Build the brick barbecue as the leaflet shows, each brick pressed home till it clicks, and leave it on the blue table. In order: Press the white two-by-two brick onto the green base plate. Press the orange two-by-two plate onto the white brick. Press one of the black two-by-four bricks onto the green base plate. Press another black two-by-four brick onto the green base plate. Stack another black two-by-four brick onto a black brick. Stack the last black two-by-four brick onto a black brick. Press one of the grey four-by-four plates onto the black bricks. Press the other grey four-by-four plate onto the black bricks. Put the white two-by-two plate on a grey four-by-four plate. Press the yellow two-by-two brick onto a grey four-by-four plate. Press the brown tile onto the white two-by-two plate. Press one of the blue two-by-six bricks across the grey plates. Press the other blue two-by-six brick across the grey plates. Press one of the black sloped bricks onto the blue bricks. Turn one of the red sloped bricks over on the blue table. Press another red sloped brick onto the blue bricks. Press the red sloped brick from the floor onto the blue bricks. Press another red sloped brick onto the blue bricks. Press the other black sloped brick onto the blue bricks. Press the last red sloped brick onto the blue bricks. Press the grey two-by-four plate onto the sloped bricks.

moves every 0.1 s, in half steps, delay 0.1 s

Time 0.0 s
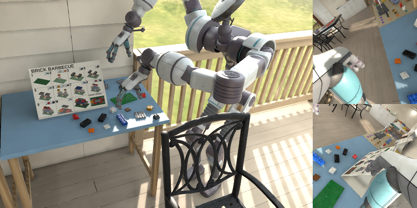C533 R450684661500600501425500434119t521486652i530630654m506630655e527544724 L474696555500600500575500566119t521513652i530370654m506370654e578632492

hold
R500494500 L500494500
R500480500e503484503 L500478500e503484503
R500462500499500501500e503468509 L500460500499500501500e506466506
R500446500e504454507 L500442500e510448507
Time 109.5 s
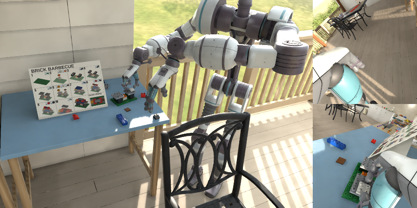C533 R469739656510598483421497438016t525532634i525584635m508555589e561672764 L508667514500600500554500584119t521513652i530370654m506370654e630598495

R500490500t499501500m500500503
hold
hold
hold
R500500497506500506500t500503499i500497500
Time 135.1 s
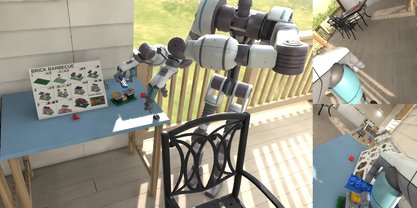C533 R457715633479598499408480466013t524534634i526579636m509555579e561709726 L508667514500600500554500584119t521513652i530370654m506370654e630597495

R505520514500562492500
R505522511499562490500
R505522511497560489500e499530415
R505524511496560490500t502513494m500501499e493522426
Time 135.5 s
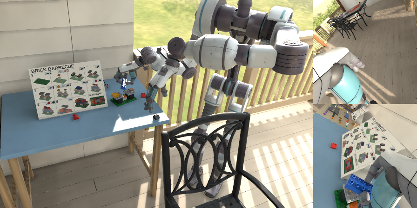C533 R459720636487599505401486507013t524534634i526579636m509555579e566720705 L508666514500600500554500584119t521514652i530370654m506370654e630597495

R505522514496562493500e487516438
R505526514495562491500e493518429
R505524514493560493500e497518422
R507526513492560494500e506516417
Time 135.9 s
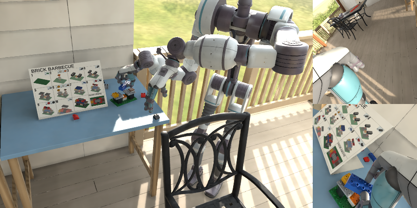C533 R460724639494600504412493548013t525534634i526580636m509556578e566724692 L508667514500600500554500584119t521514652i530370654m506370654e630598495

R507528513493558496500
R504532510494546497500
R501538507497530497500
R501528504
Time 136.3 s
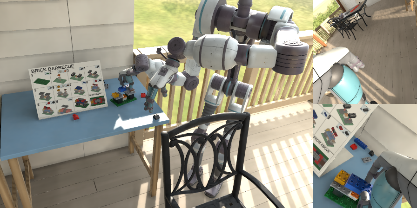C533 R461731641497600500434499575013t525534634i526580636m509556578e568727676 L508667514500600500554500584119t521513652i530370654m506370654e630597495

R501510501500506500500
hold
R500500500
hold
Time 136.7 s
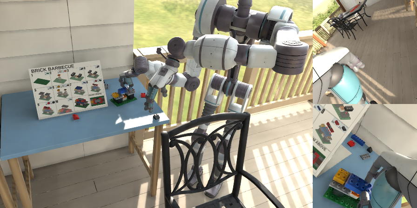C533 R461733642498600499438499578013t525534634i526580636m509556578e570727674 L508667514500600500554500584119t521513652i530370654m506370654e630597495

R499506499503500500500
R499512499506498500500
R497514500
R497510500
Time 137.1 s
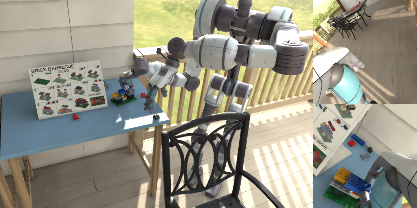C533 R461735642498600502437497578013t525534634i526580636m509556578e570727674 L508667514500600500554500584119t521513652i530370654m506370654e630597495

R497504497
R496502496
hold
R496502499
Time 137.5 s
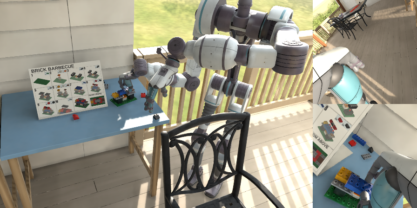C533 R461736641498600502437497578013t525534634i526580636m509556578e570727674 L508667514500600500554500584119t521513652i530370654m506370654e630597495

R499504499
R499508499
R500512500
R500512500
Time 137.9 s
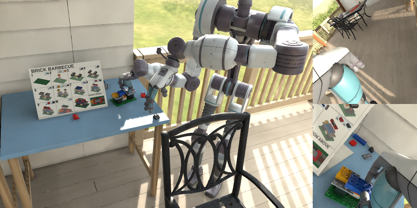C533 R460737641498600502437497578013t525534634i526580636m509556578e570727674 L508667514500600500554500584119t521514652i530370654m506370654e630597495

R500512500
R500512500
R500510500e501500507
hold
